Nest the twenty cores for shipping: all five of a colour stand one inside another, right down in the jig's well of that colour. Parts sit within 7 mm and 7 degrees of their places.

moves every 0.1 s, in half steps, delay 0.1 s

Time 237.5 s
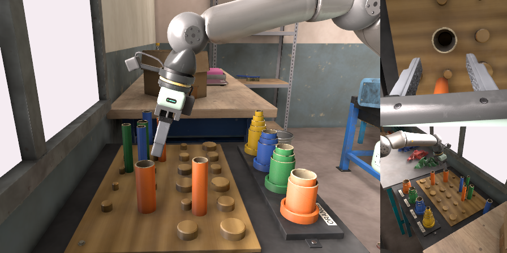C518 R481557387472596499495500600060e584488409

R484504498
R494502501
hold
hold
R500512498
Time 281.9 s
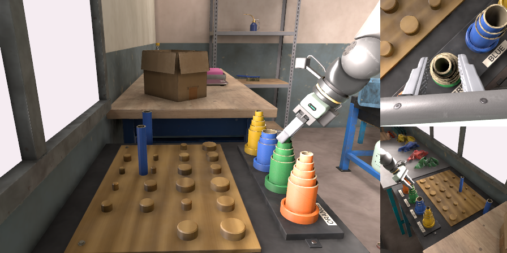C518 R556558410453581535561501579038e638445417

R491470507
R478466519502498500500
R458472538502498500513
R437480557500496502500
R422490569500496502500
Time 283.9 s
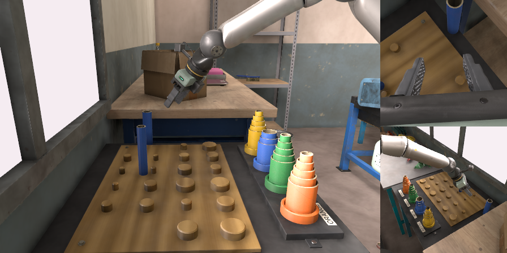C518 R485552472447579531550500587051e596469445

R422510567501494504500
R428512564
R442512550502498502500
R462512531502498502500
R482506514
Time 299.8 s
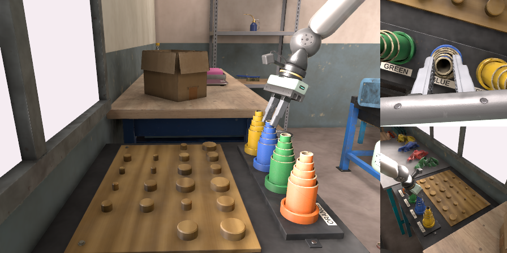C518 R554558437462591485462499592023e643443446

R500502500500500500515
hold
hold
hold
R500492500
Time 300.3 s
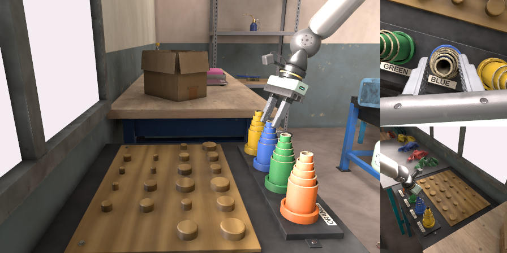C518 R554559437462591485462499592038e643443447

R500478500
R500456500
R500430500
R500412500500500500540
R500408500500500500540
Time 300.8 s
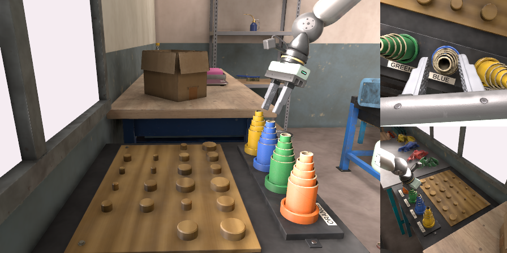C518 R554546437462591485462499592038e649441440

R500422500500500500540
R500448500500500500533
R500472500
hold
hold
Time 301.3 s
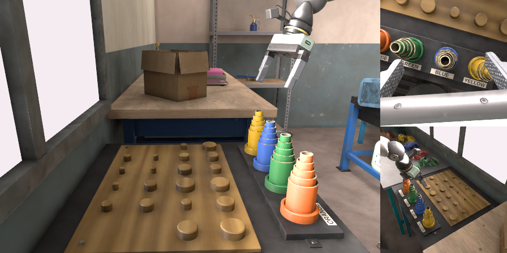C518 R554531437462591485462499592110e658440430

hold
hold
hold
hold
hold
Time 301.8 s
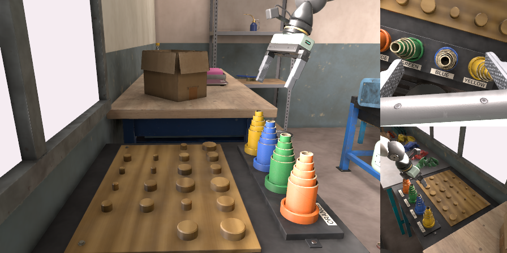C518 R554531437462591485462499592110e658440430

hold
hold
hold
hold
hold
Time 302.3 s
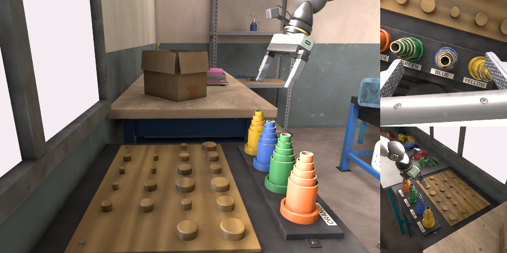C518 R554531437462591485462499592110e658440430

done
